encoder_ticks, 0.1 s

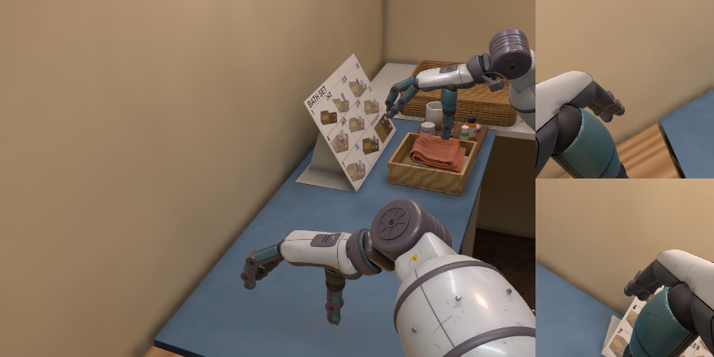R joints 23 38 13 142 32 -86 23, 565 -341 1083, 34 0 -94, 94 0 34, 119, tips 22 -14 152, 30 124 155, 5 130 154. L joints 56 71 -43 135 26 -67 64, 637 292 1054, 34 1 -94, -94 0 -34, 119, tips 21 14 152, 30 -128 154, 5 -130 155. Torso joints 501. Camera 343 943 1693, 38 -77 -50, -91 -40 -8
2311,2486,2191,3667,2416,1069,2309,119,22,-14,152,30,124,155,5,130,154,2690,2856,1556,3580,2343,1289,2773,119,21,14,152,30,-128,154,5,-130,155,501

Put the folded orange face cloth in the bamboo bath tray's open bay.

done
